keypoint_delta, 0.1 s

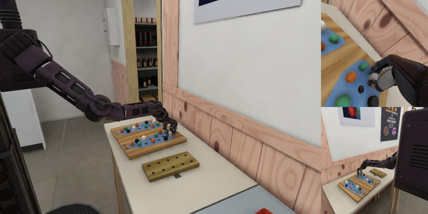R 42 456 863, 1 100 2, 83 -2 56, 12, tips 11 26 104, 21 48 105, 6 52 104, -8 36 47, -18 35 42. Camera 491, -1 33 94, 100 2 0

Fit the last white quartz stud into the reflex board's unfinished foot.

R500510498507499504487500491t503521492i498491497m499489496r500500500l500500500
